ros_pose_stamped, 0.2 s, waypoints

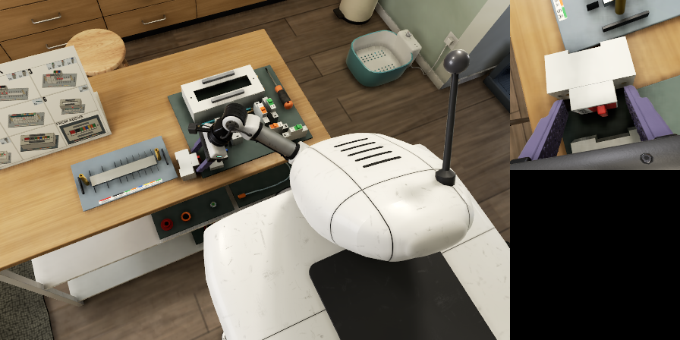R 631 98 41, 5 52 -85, 99 -10 0, 62. Base. Camera 74 230 1118, 38 -24 -89, -40 -91 8
pose: {position: {x: 0.6306, y: 0.0976, z: 0.0406}, orientation: {x: -0.714, y: -0.645, z: -0.202, w: 0.182}}
gripper: {position: 0.0622}
base: {forward: 0.0000, left: 0.0000, turn_left: 0.000}

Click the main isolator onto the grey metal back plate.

pose: {position: {x: 0.6311, y: 0.1004, z: 0.0321}, orientation: {x: -0.714, y: -0.645, z: -0.203, w: 0.181}}
base: {forward: -0.0001, left: 0.0000, turn_left: 0.000}
